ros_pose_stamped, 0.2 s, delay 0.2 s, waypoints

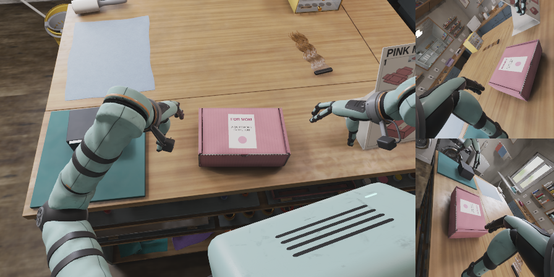R 439 -235 1052, 0 0 -100, 79 62 0, 81, tips 12 -10 103, 18 89 104, 3 90 105. L 484 142 1052, 0 0 -100, -85 53 0, 81, tips 13 10 103, 17 -89 104, 3 -89 105. Base. Camera 105 112 1606, 53 -8 -84, -13 -99 1
right_pose: {position: {x: 0.4391, y: -0.2354, z: 1.0523}, orientation: {x: 0.437, y: 0.900, z: -0.001, w: 0.001}}
right_gripper: {position: 0.0806}
right_thumb: {thumb_x: 0.0125, thumb_y: -0.0104, thumb_z: 0.1031}
right_index: {index_x: 0.0178, index_y: 0.0886, index_z: 0.1044}
right_middle: {middle_x: 0.0032, middle_y: 0.0898, middle_z: 0.1049}
left_pose: {position: {x: 0.4842, y: 0.1421, z: 1.0524}, orientation: {x: 0.486, y: -0.874, z: 0.000, w: 0.000}}
left_gripper: {position: 0.0806}
left_thumb: {thumb_x: 0.0127, thumb_y: 0.0104, thumb_z: 0.1033}
left_index: {index_x: 0.0175, index_y: -0.0886, index_z: 0.1041}
left_middle: {middle_x: 0.0034, middle_y: -0.0892, middle_z: 0.1050}
base: {forward: 0.0000, left: 0.0000, turn_left: 0.000}

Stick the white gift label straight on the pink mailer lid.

finished: true
